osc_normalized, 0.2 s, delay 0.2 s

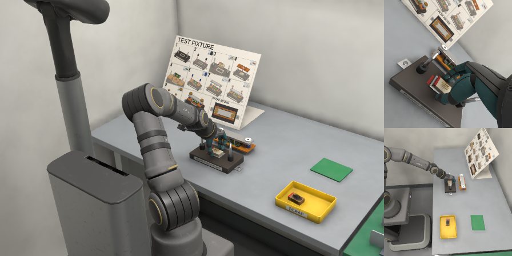R 515 208 41, 6 2 -100, 100 -4 6, 39, tips 13 13 104, 20 65 105, 6 65 105. Base. Camera -611 -636 952, 66 56 -50, 62 -78 -5

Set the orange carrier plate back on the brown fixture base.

[0.191, 0.000, 0.104, -0.007, 0.043, 0.002, -0.62, 0.000, -0.032, 0.000, 0.000, 0.034, 0.000, 0.000, 0.034, 0.000, 0.000, 0.000, 0.000]
